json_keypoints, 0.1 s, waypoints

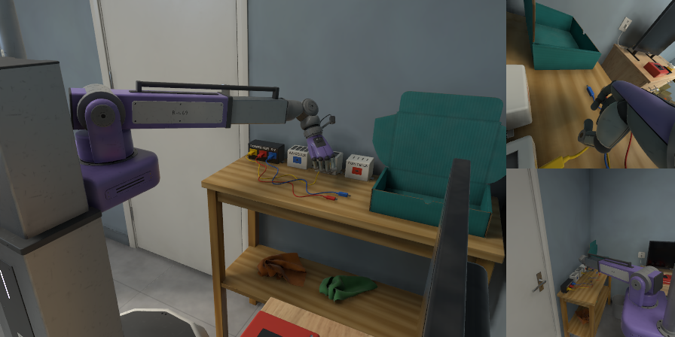R 573 -453 44, 17 -11 -98, -72 -69 -5, 6, tips 18 30 104, 18 65 105, 7 36 87, -8 31 78, -18 32 70. Base. Camera -532 -838 531, 79 49 -38, 53 -85 -1
{"arm": {"points": [552.4, -439.7, 161.9, 582.2, -443.6, 45.0, 563.4, -461.6, 43.7], "thumb": [17.7, 29.6, 104.1], "index": [18.2, 65.4, 105.1], "middle": [6.7, 35.9, 86.8], "ring": [-8.4, 31.3, 78.1], "little": [-18.4, 32.2, 70.3]}, "base": [0.0, 0.0, 0.000]}

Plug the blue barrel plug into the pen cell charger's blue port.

{"arm": {"points": [540.2, -444.0, 162.4, 567.5, -454.3, 45.4, 546.7, -468.5, 44.5], "thumb": [17.8, 29.9, 104.1], "index": [18.1, 65.6, 105.1], "middle": [6.6, 36.0, 86.9], "ring": [-8.4, 31.3, 77.5], "little": [-18.1, 32.7, 70.5]}, "base": [0.9, 0.8, 0.000]}
